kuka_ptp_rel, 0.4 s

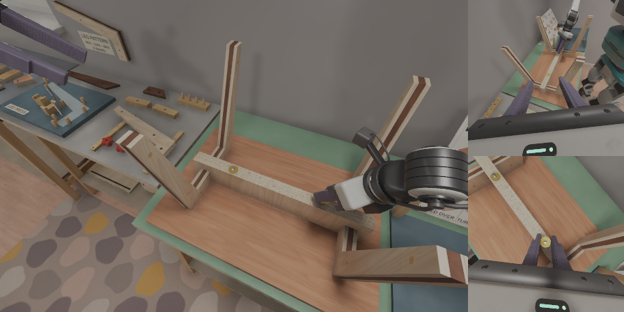R joints 89 68 -110 134 -127 59 56, 415 -223 133, 41 15 -90, 35 -94 0, 25. L joints 106 61 -95 65 -32 91 -77, 513 288 411, 3 -82 -57, -100 -3 0, 66. Torso joints 390. Base. Head 0 50. Camera 147 0 595, 65 0 -76, 0 -100 0

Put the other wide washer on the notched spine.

R: PTP_REL {A1 -1.54, A2 -0.11, A3 -0.48, A4 -0.54, A5 -1.95, A6 -0.97, A7 0.52}
R: GRIP(0.0)
